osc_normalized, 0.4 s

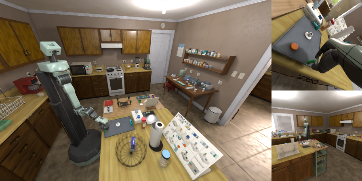R 602 -108 970, 15 -25 -96, 90 43 3, 12, tips 20 34 149, 20 78 150, 8 52 90, -14 48 80. Base. Camera 1127 -620 1822, -28 83 -49, 94 33 1

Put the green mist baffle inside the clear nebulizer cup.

[-0.001, -0.001, -0.035, 0.000, 0.000, 0.000, 0.97, 0.001, 0.031, 0.000, 0.007, -0.021, 0.001, 0.000, 0.000, 0.000, 0.000, 0.000, 0.000, 0.000, 0.000, 0.000]
